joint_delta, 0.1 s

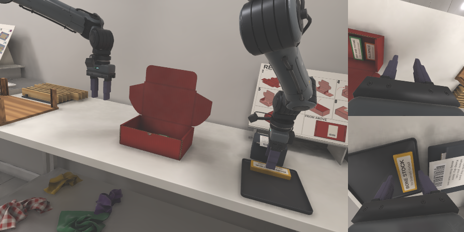R joints -29 10 25 87 -36 -50 104, 208 -431 55, 13 0 -99, 99 -1 13, 64. L joints -10 48 -43 119 -60 -61 114, 168 223 169, 0 0 -100, 0 100 0, 43. Torso joints 760. Base. Camera -574 -298 398, 91 27 -31, 31 -94 11

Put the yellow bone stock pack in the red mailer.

R518507482454532522477500 B500500500
